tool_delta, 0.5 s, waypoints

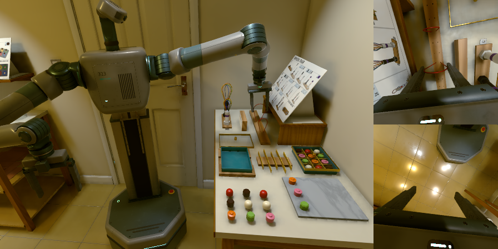R -516 557 602, 0 100 0, 98 0 18, 128. L 420 523 1196, 10 99 -1, -99 10 12, 73. Base. Camera 635, -3 45 89, 100 6 0

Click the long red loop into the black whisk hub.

R500499500500500500500 L499496421500500498490 B500500500
